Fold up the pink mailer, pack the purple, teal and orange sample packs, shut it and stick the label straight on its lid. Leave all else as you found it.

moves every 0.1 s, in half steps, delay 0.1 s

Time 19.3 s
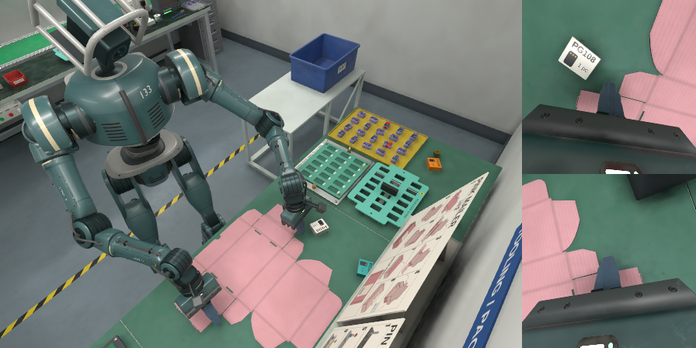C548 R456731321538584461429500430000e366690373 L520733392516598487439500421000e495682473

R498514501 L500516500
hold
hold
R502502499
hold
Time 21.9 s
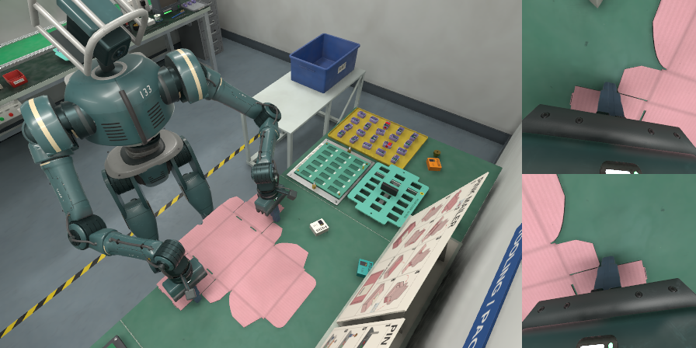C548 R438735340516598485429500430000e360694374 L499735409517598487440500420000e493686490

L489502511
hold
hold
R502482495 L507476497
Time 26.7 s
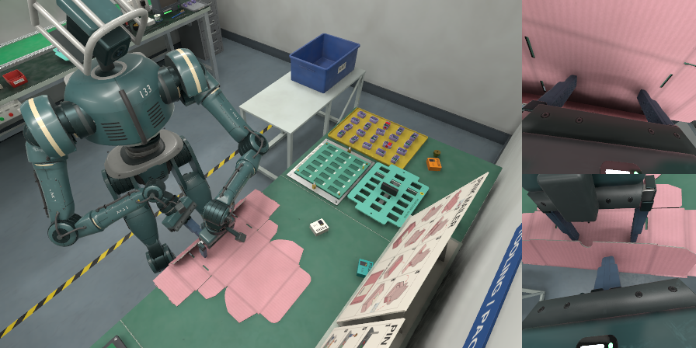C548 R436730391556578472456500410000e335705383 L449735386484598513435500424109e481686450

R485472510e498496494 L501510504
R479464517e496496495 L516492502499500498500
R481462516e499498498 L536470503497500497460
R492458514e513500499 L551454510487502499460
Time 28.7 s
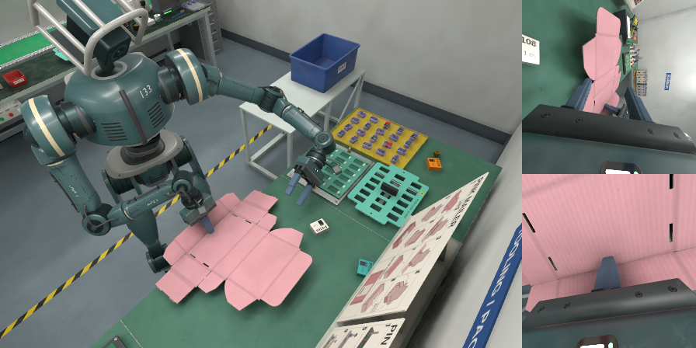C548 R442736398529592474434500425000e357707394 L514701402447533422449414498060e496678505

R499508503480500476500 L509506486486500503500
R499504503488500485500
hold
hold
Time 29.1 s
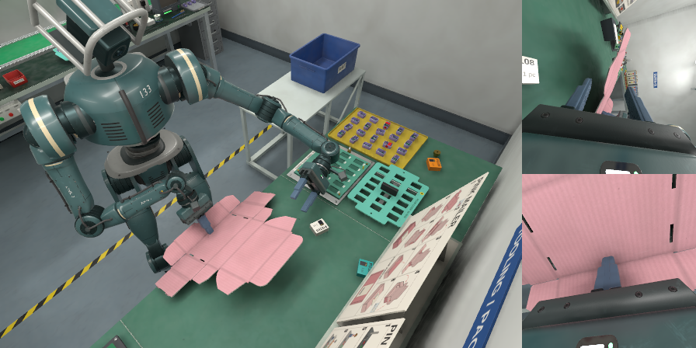C548 R441738398540584464434500425000e350708393 L517702399446523419451413508060e494683498

hold
R502500499499498498500
L498502494498502501480
L488510470485512510500
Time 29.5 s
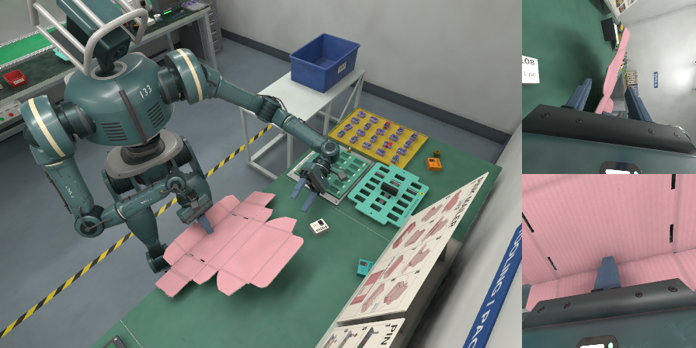C548 R442737398541584464434500425000e350708393 L517702399446523419451413508060e494683498

L476520445470522518471
R501502497 L463518433470520518500
L456510438481514512500
L456504446491506505500
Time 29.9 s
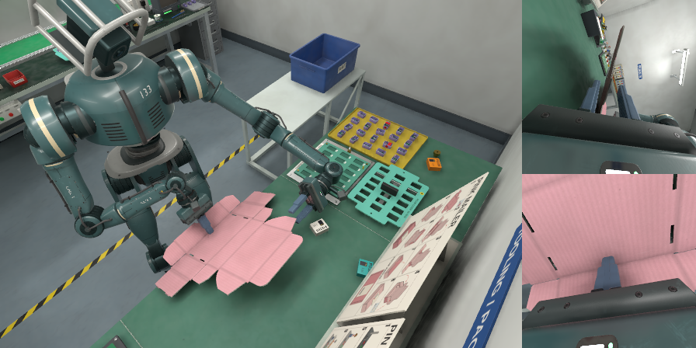C548 R442737398541584464434500425000e350708393 L511706388435503424463412528030e492687480

L457502450
L457502450500500500500e489510487
L458500452500500500470e490508485
L473500470
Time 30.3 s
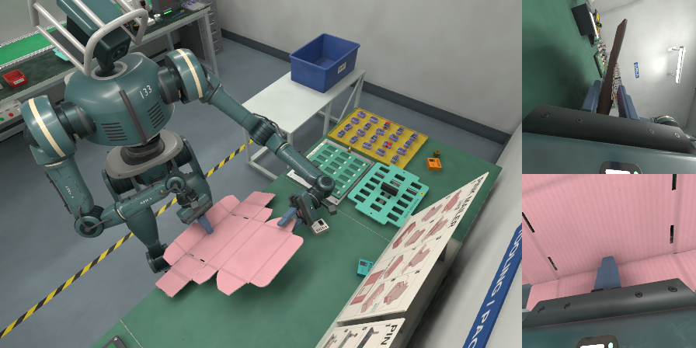C548 R442737398541584464434500425000e350708393 L502706378433500426464412531030e489690473

L489500489
hold
hold
hold
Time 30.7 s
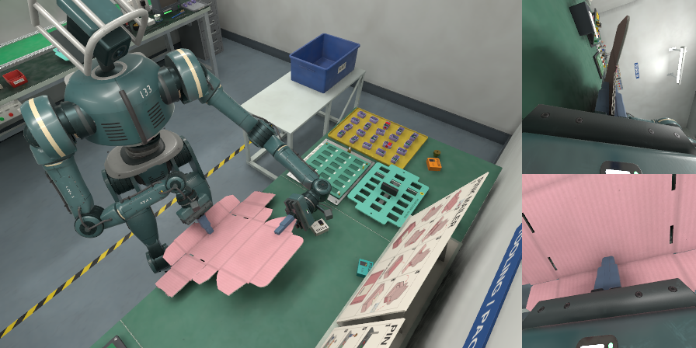C548 R442737398541584464434500425000e350708393 L500706375433501425464412531003e488691471

hold
hold
R512478493490502491500
R525456486482502481500
R534452478484500481500 L500500500
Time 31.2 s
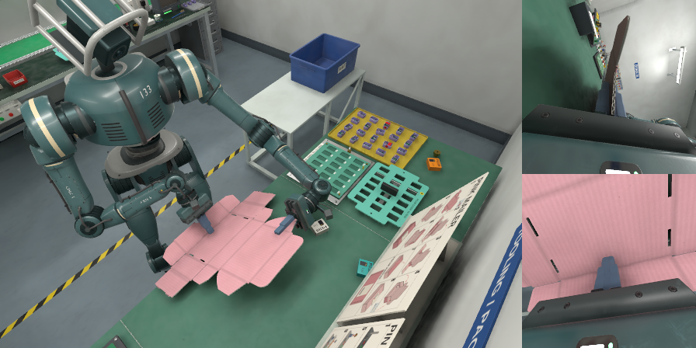C548 R443735397544580460434499425000e350708393 L500706375433501425464412531002e488691471

R536464471491500488500
R540472465
R540478465 L500504500497500499500
R531502471 L502518499490498491500
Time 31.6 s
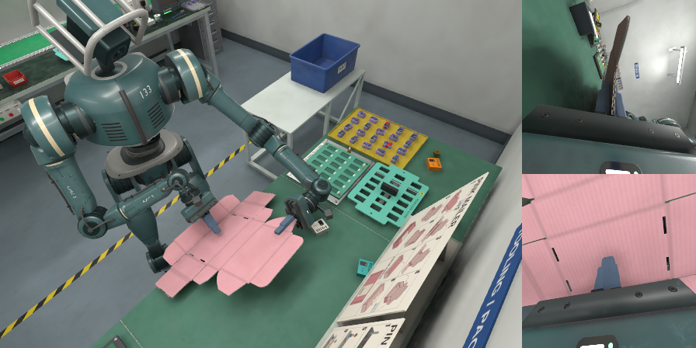C548 R451727391550574455433500425000e354707391 L500706375433501425464412531002e488691471

R525522477e512492491 L504530499484498481500
R518532485 L501524502480498476500
R513530489 L495510508478498476500
R506530493 L486492514478500476500
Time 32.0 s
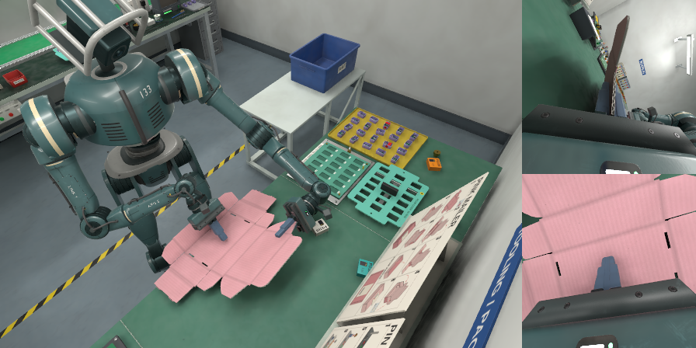C548 R456731387550574455433500425000e358705390 L500710375435501424452422540002e487691470

R502532495 L479476519476502477500
R501528497 L472462526472502472500
L466456533466502468500
L461456537463502465500e489516565
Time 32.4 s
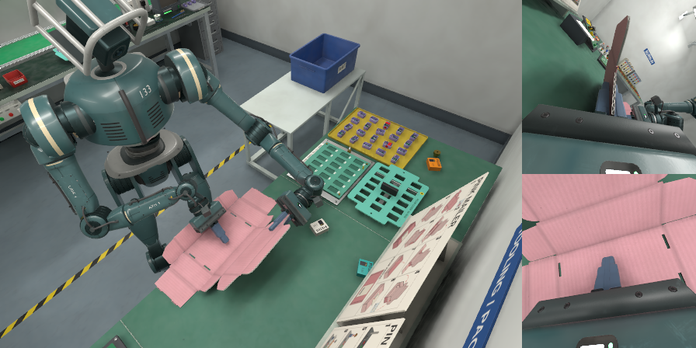C548 R457733386551573455434500425000e357705390 L495706380435503424437441551002e485695478

L456460541460502464500e485514562
L453468544460504464500
L452474547461504466500
L452482549461504466500
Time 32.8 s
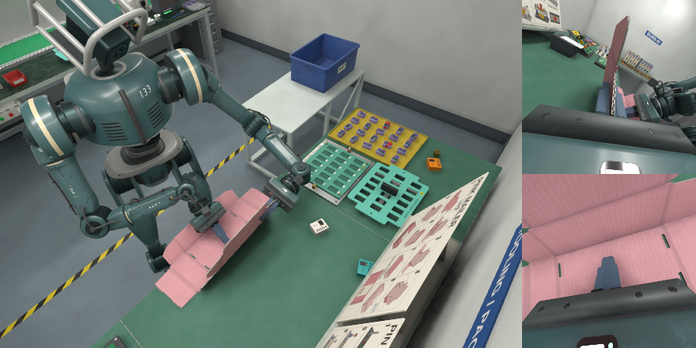C548 R457733386551573455434501425000e357705390 L485700388436504423425476561002e481698492

L449490550459506467500
L449498550459506467500
L449506552460506464500
L451514551460508464500
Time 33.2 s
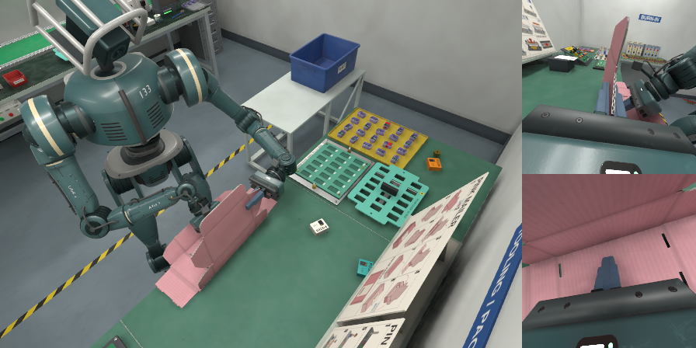C548 R457733386552573455434501425000e357705390 L474698397437503422423515562003e473701504

L456520547464508467500
L474516532478508481500e474506521
L495508515493508498500e498500505
L519498493508506516500e522496485
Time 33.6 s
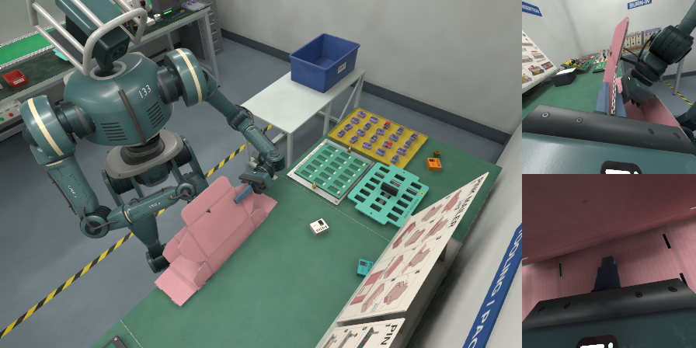C548 R457733387552573455434501425000e357705390 L466701403437502422430543558002e464704512

L537492479520506529500
L547494471526506535500
L548498469527504537500
L546506469527504537500
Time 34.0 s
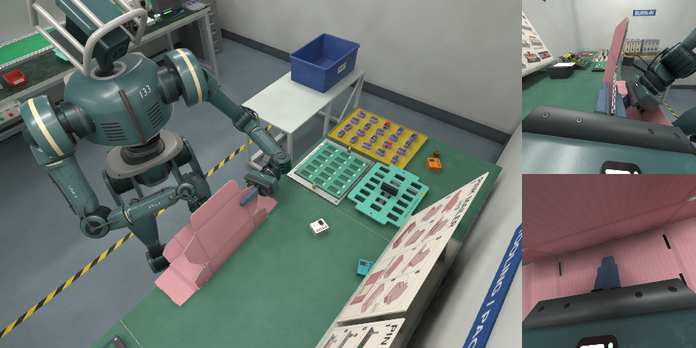C548 R457733387551573455434501425000e357705390 L472699398436502423425521563002e470702507

R493516494 L542514471526504535500
R476494494506500500500 L528516485518504523500
R456468491514502497500 L514516497
R444448479522500489500e436496467
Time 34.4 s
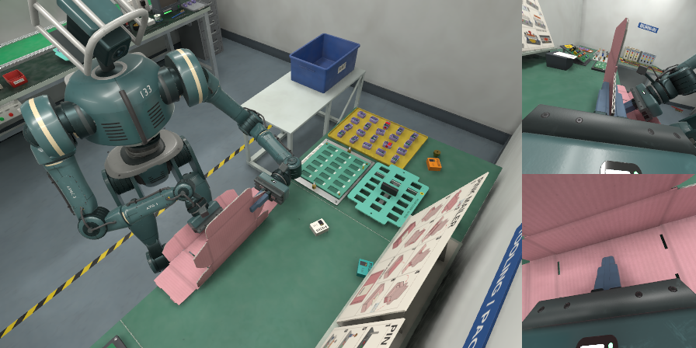C548 R454732386552574458434504425000e356706390 L479698393435500424424498565002e476701500

R442446462529498487500e423488457
R441450441537498484500e408480452
R438452430540498480500
R439452425540496480500 L498518501504500500500
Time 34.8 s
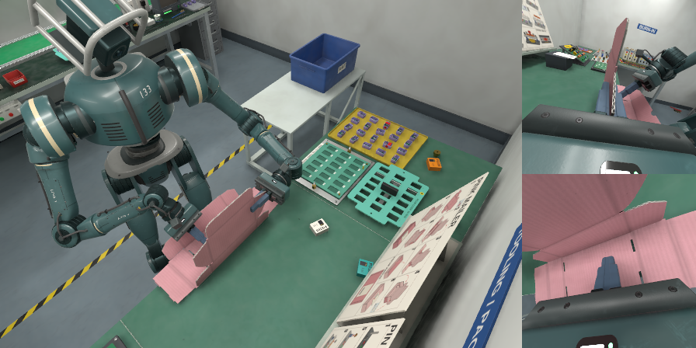C548 R440720375562575478437531429000e335702379 L479698393435499424424498565002e476701499

R442456424541496480500
R464478413540494480500
R485502401536494482500
R499516393534494483500
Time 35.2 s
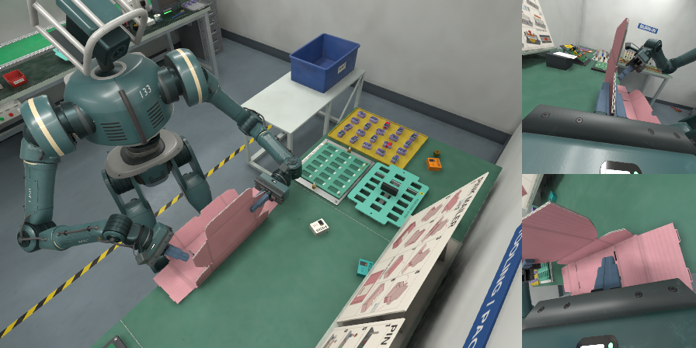C548 R432714359571570498445555437000e322696373 L479698393435500424424498565002e476701499

R501516399532494483500
R501510435521496488500
R502504478
R503502501 L499516503
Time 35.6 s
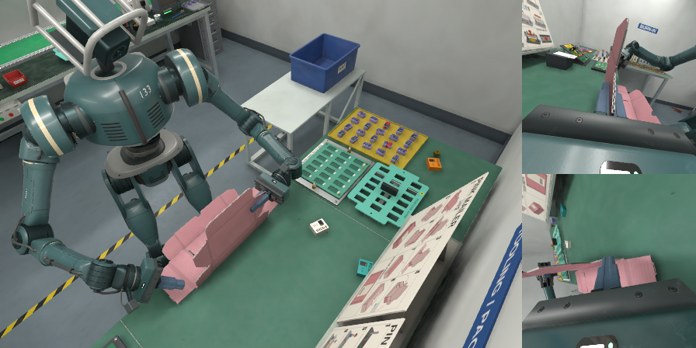C548 R432717342578561513453571447000e323692369 L479698393435500424424498565002e476701500

hold
hold
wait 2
R503502501
hold
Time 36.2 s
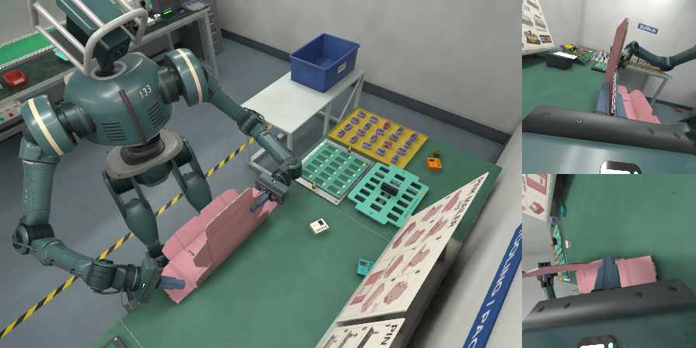C548 R432717343578562513453570447000e323692369 L479698393435500424424498565002e476701500

hold
hold
R529514502500496500500 L496518506
R553528505500492500500 L490518508502502499500
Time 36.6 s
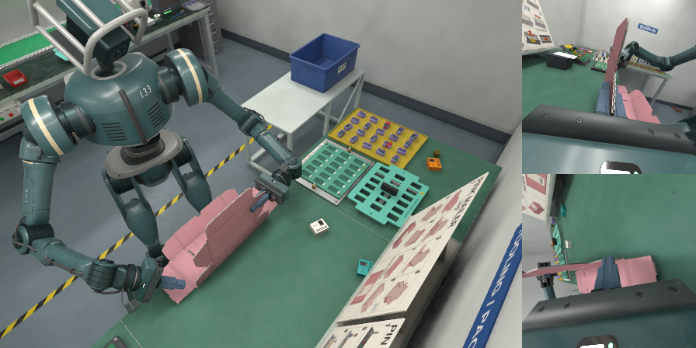C548 R433717343578562513453570447000e323692369 L479698393435500424424498565002e476701500

R557536514 L489518511
R543536522500498500500 L489518511
R527536526 L492520507
R517530528
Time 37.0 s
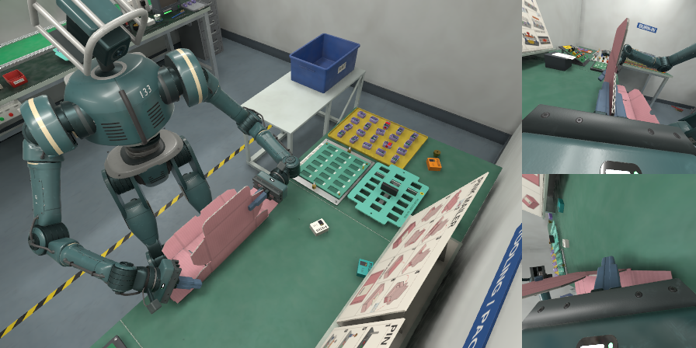C548 R443724346577561516455571445000e333695370 L477698395435500424424500565002e475701501

R492518529500500500500
R468506534
R464502544
R469500548
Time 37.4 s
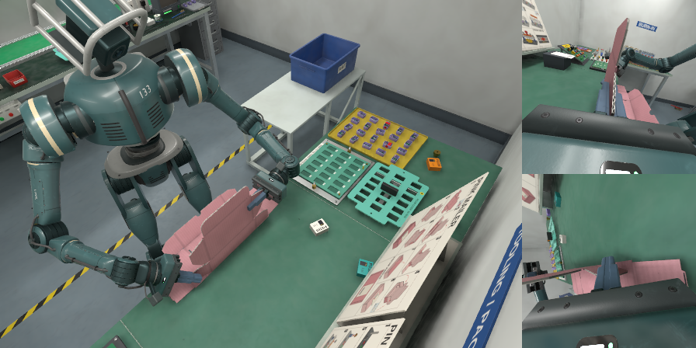C548 R440727353577561516455571445000e330697373 L477698395435500424424500565002e475701501

R484500553
R498500556
R515500554
R528500549
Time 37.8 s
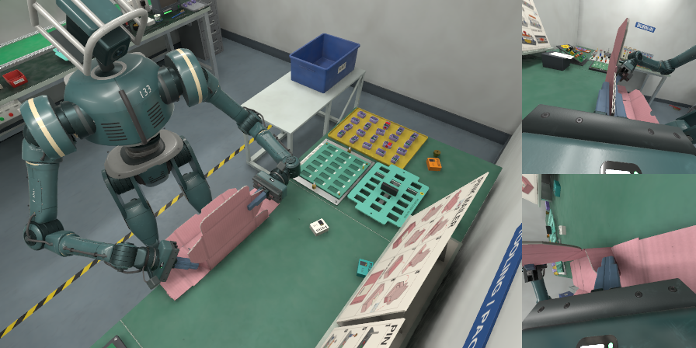C548 R437727364577561516455571445000e323699377 L477698395434500425425499566002e475701501

R542500542
R550502530
R557502514
R556502502
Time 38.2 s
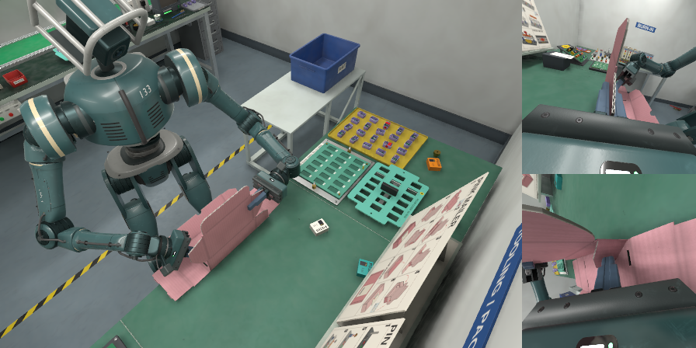C548 R446727372577561516455571445000e329702380 L477698395434500425425499566002e475701501

R537502496
R512496498
R482474503
R461452509
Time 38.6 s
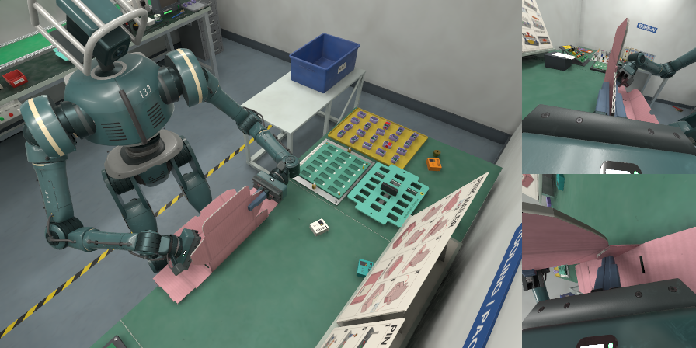C548 R451726372577561516455571445000e336702379 L477698395435500424424500565002e475701501

R444446511503494507500
R436456506508486514500
R422472498515474527500
R411488492518464536500
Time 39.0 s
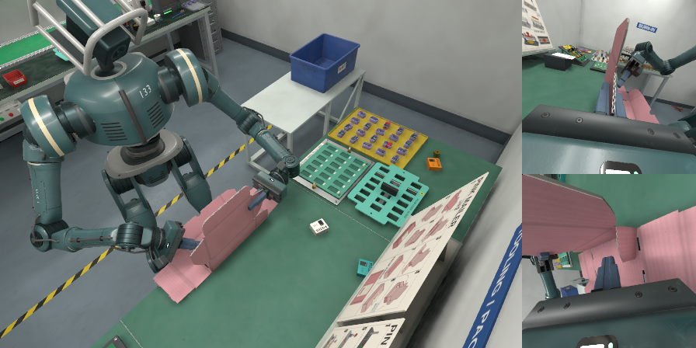C548 R439716373572566523454569445000e328699375 L477698395435500424424500565002e475701501

R403492488522458541500
R398492490522460539500
R393500501514474525500
R389512513
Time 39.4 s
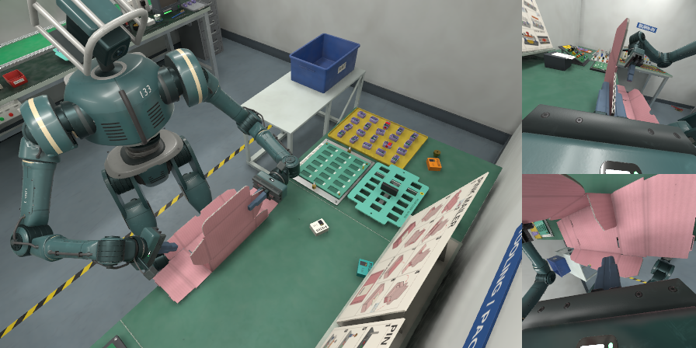C548 R418714371543576548452564441000e325689366 L477698395435500424424500565002e475701501

R390522519
R401526521
R448542527
R496558529
